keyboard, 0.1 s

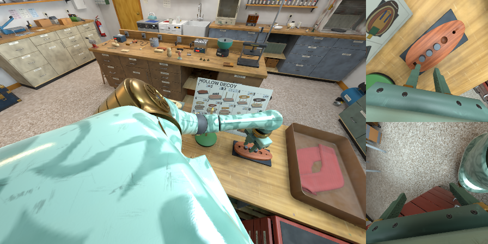R 105 750 -403, -26 89 -37, -25 31 92, 110. L 342 559 324, 1 100 0, 30 0 -95, 34. Base. Head 69 48. Camera 1484, 0 75 66, 100 0 0

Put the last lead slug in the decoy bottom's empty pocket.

L> a26 s1 q4
